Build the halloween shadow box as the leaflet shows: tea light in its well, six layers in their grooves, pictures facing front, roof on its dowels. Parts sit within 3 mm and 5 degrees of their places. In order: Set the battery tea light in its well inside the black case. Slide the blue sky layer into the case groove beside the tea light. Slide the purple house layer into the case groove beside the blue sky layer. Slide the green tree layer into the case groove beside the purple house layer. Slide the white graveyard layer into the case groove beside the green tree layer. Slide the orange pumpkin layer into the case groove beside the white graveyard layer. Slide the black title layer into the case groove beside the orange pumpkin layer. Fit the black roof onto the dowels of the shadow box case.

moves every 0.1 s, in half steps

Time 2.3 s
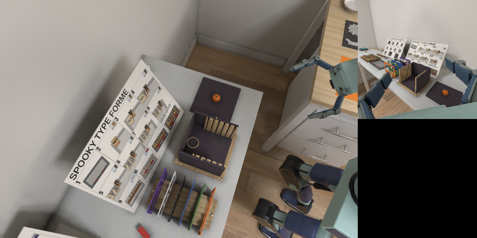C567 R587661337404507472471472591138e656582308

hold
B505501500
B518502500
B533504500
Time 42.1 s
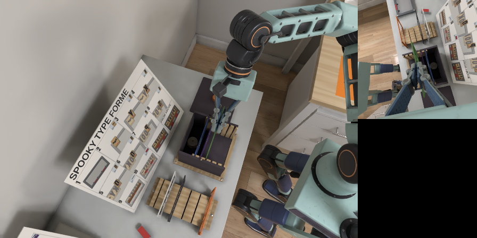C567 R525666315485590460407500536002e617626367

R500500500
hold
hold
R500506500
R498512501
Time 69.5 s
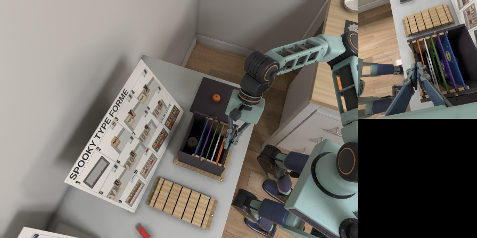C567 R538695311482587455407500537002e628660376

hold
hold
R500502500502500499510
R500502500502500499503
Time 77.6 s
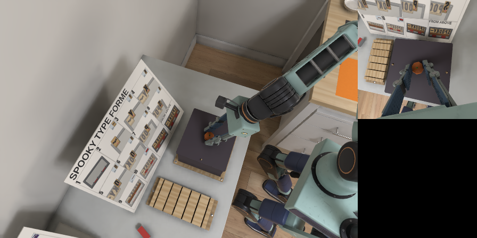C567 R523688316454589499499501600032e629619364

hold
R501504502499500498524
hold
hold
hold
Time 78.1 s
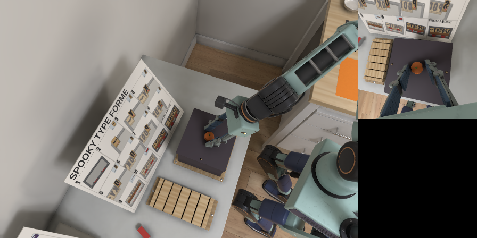C567 R523689316455589498499501600045e629619364

R499498498
hold
R502488499
R507466501
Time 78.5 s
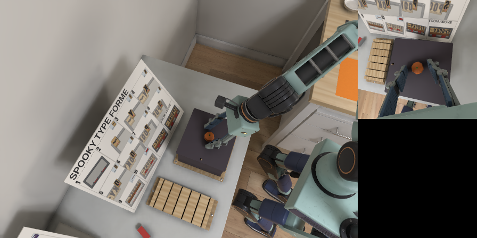C567 R523688316454589498499501600056e629619364

R513442500
R515422499e521492493
R515414499
R516410501
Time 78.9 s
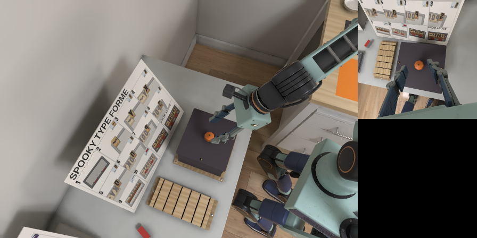C567 R526672316454589498499501600056e633617362

R517420498
R512436498
R507458501
R503482501
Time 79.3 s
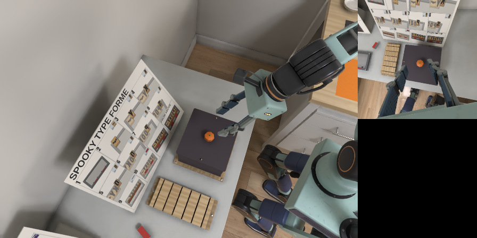C567 R529659316454589499499501600056e635614360

hold
hold
hold
hold
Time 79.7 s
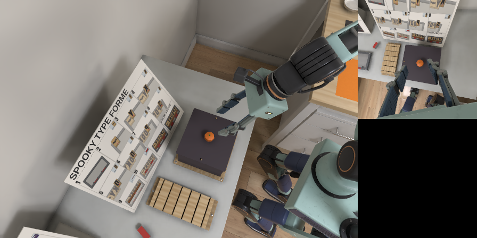C567 R529658316455589498499501600056e635614359

hold
hold
hold
hold
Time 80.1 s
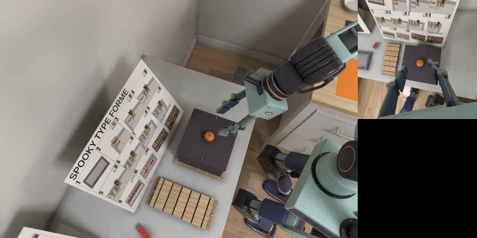C567 R529658316455589499499501600056e635614359

done
